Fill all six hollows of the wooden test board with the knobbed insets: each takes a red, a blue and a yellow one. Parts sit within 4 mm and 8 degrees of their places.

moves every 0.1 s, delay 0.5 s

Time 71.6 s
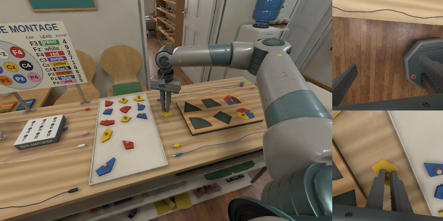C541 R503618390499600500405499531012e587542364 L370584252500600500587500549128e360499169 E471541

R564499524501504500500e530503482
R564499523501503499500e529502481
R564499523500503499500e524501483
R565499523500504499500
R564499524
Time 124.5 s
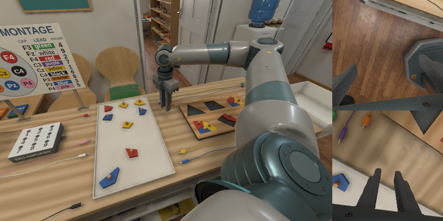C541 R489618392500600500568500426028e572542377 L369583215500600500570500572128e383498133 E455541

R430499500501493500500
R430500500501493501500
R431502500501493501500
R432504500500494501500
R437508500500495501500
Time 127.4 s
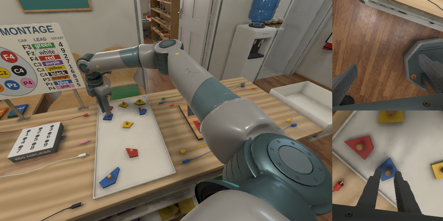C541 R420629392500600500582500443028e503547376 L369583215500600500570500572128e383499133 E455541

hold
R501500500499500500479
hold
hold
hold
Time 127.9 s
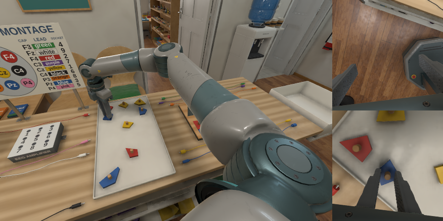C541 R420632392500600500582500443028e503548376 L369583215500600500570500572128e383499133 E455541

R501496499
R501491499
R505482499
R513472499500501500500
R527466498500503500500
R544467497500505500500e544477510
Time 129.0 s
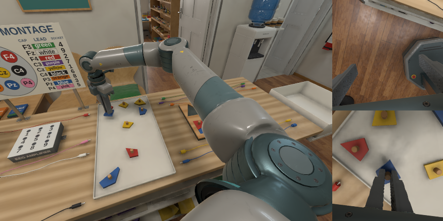C541 R427622391500600500580500441012e511542379 L369583215500600500570500572128e383499133 E455541

R572499493499508499500
R572500493499508499500
R573500493499508499500e568504490
R573500494499507499500e569505486
R572499494500507500500
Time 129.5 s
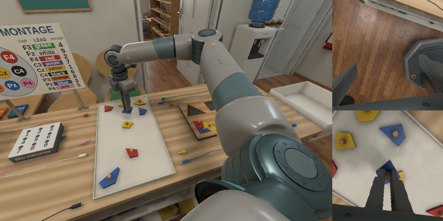C541 R455618390499600501574501433012e540539382 L369583215500600500570500572128e383499133 E455541

R572500493500507500500
R571500493500508499500
R571500493499508499500
R571499494499508499500
R572499494499507499500
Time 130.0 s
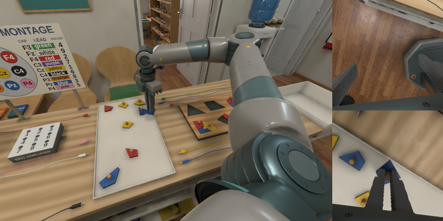C541 R485618388499600500566500425012e570541378 L369583215500600500570500572128e383499133 E455541

R572499493500507499500
R571499493500507499500
R571499493500508499500
R571499493500508499500e548525451
R571500493500507500500e545527448
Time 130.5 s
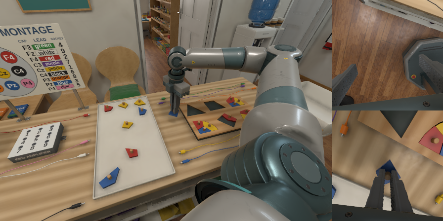C541 R515618386499600500557500418012e598549366 L369583215500600500570500572128e382499133 E455541

R571501493500507500500e539527448
R571501493500507499500e535525448
R570504493500507499500e531515449
R569508493500507499500e529508448
R561513494500506499500
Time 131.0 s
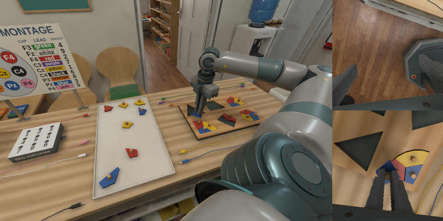C541 R548618384499600500547500412012e620559346 L368583216500600500570500572128e382499133 E455541

R549517495500504499500
R534520497
R518518498
R508513499
hold
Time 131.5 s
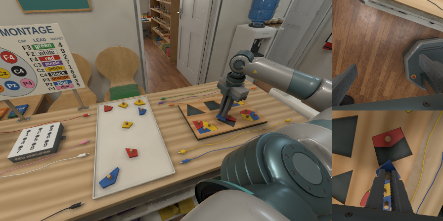C541 R573621382499600500539500408012e634566324 L368583216500600500570500572128e382499134 E455541

hold
hold
hold
hold
hold
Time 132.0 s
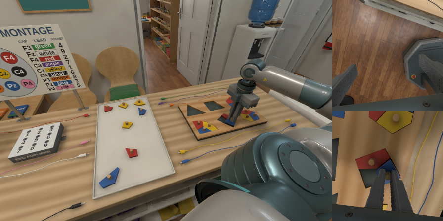C541 R582628381500600500538500407012e637567317 L368583216500600500570500572128e382499134 E455541

R499499498
hold
hold
hold
R500499499
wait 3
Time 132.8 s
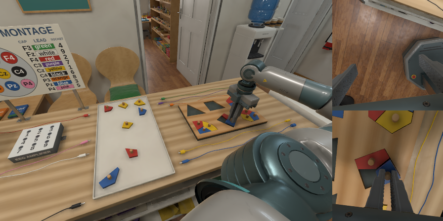C541 R582628381500600500538500407012e637567317 L368583216500600500570500572128e382499134 E455541

R500500499500501500500
R500502500
R501504500
R501505499e500504499
R501505499
R501505499
R501504498
R501504498
R500503497
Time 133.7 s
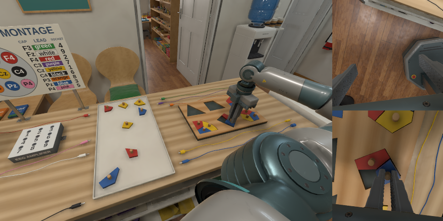C541 R582629381500600499537499407012e637567318 L368583216500600500570500572128e382499134 E455541

R500502498
hold
hold
R500499499500500500500
hold
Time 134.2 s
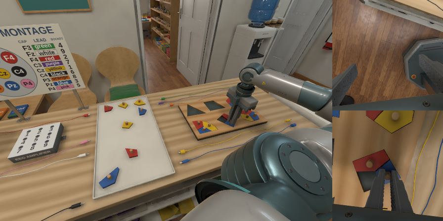C541 R582631381500600500537500407012e637568317 L368583216500600500570500572128e382498134 E455541

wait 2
R500500499500500500516
R500500498
R501496498
R500489498
R494478499500499500500
R484470499500498500500
R467469499500496500500e490494525
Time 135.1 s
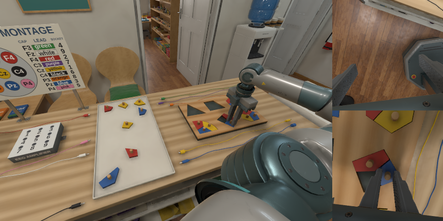C541 R582631381500600500537500407028e637567317 L368583216500600500570500572128e382498134 E455541

R451473499500494500500e484493536
R440481499500492500500
R435488499500491500500
R434494499500491500500
R433496498500491501500
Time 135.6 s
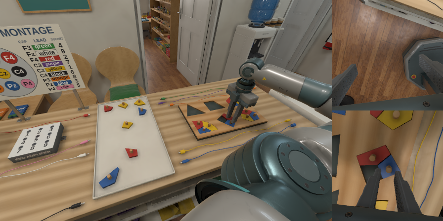C541 R577623381500600500539500408028e636566321 L368583216500600500570500572128e382498134 E455541

R433498498500491501500
R433499498500491501500
R432499498500491501500
R432499498500491501500
R432499498500491501500
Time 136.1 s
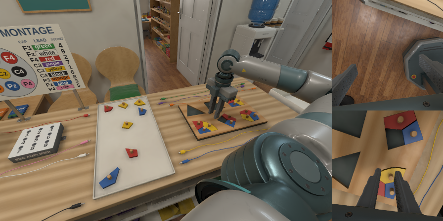C541 R551618380501600500550500413028e625560340 L368584216500600500570500572128e382499134 E455541

R432499499500491501500
R433499499500491501500e439483539
R433499498500491501500e438482535
R433498498500491501500
R433498499500491501500
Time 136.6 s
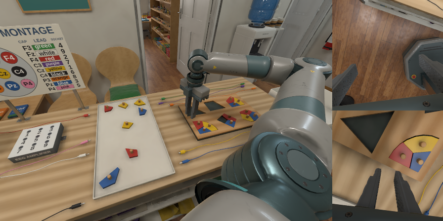C541 R522618380501600500561500420028e605552361 L368583216500600500570500572128e382499134 E455541

R433498499500491501500
R433499499500491501500
R433500498500491501500
R432502499501492501500
R434505499501492501500
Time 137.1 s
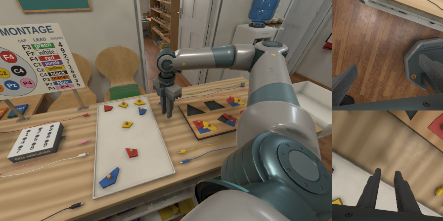C541 R494617379500600500571499429028e578544375 L369583216500600500570500572128e383498133 E455541

R437508499501493501500
R447511499500494501500e444502503
R459515499
R475515499
R487514499501499501500
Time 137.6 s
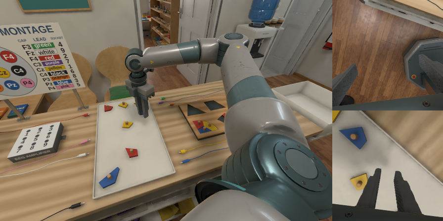C541 R466618379501600500579499438028e550542382 L369583215500600500570500572128e383498133 E455541

R495509500
hold
R501501500
hold
hold
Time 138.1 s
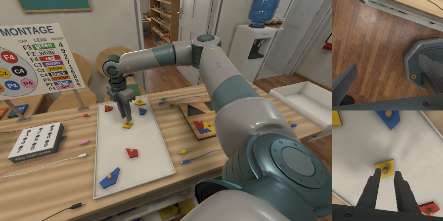C541 R449624378500600499582499443028e533544383 L369584215500600500570500572128e383499133 E455541

hold
hold
R502499500
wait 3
R501506500
R501513500
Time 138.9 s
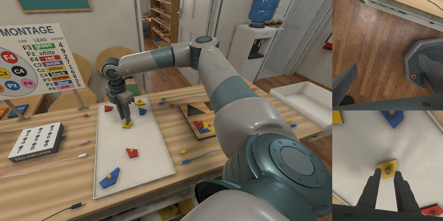C541 R449626378500600500582500443028e533545383 L369583215500600500570500572128e383499133 E455541

R501517499
R501516500
R501512500
R501508500
hold
hold
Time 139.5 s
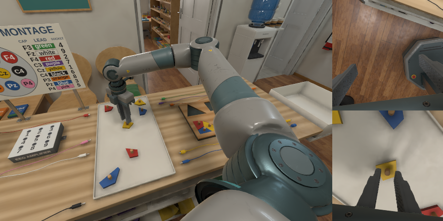C541 R449628378500600500582500443028e533546383 L369583215500600500570500572128e383499133 E455541

hold
R501499499500500500479
hold
hold
hold
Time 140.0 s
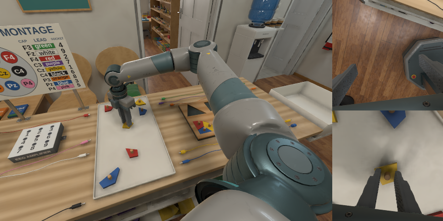C541 R449633378500600500582500443028e532548383 L369583215500600500570500572128e383499133 E455541

R501496500
R501491500
R505483500500499500500
R512472500500498500500
R526467501500495500500
R542467502500490500500
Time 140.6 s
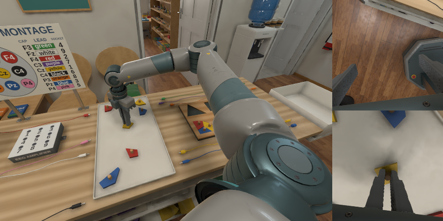C541 R449633378500600500582500443012e532548383 L369583215500600500570500572128e383499133 E455541

R557475503500487500500e555489496
R566483504499485500500
R570490503499485499500
R571495503499484499500
R570498504500484499500
